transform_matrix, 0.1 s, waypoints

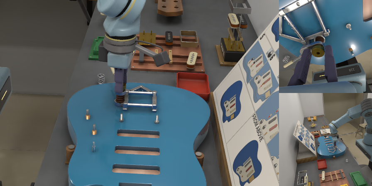R 482 -5 99, -1 0 -100, -16 -99 0, 28. Base. Camera 525 -871 583, 0 87 -50, 100 2 4
matrix: 0.986 -0.164 -0.006 0.482 -0.164 -0.986 -0.002 -0.005 -0.006 0.003 -1.000 0.099; gripper: 0.028
base: 0.000 0.000 0.000

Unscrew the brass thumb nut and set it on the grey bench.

matrix: 0.889 -0.458 -0.005 0.478 -0.458 -0.889 0.002 -0.003 -0.006 0.000 -1.000 0.098; gripper: 0.013
